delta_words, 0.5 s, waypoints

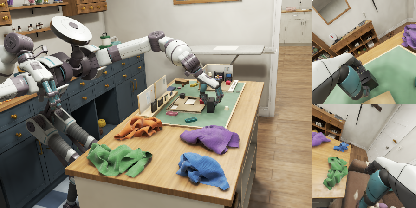R -455 370 1138, 1 100 0, 68 -1 -73, 119, tips 21 -14 152, 30 130 154, 6 130 155. L 271 602 1638, 0 100 -1, -95 0 31, 35, tips 21 -31 153, 34 -86 154, 9 -86 154. Base. Camera 670, -2 34 94, 100 7 0

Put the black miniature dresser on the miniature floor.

R right 0t500500500m500500500 L close 18t501482496i499508499m500508498 B500500500
